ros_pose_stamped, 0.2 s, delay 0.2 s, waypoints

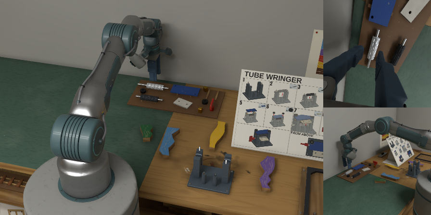R 749 215 79, 0 -1 -100, -97 -26 0, 35. Base. Camera -662 -732 1238, 66 43 -62, 52 -85 -3
pose: {position: {x: 0.7487, y: 0.2150, z: 0.0791}, orientation: {x: 0.793, y: -0.609, z: 0.003, w: 0.004}}
gripper: {position: 0.0353}
base: {forward: 0.0000, left: 0.0000, turn_left: 0.000}

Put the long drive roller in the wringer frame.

pose: {position: {x: 0.7478, y: 0.2146, z: 0.0707}, orientation: {x: 0.793, y: -0.609, z: 0.003, w: 0.004}}
base: {forward: 0.0009, left: -0.0005, turn_left: 0.000}
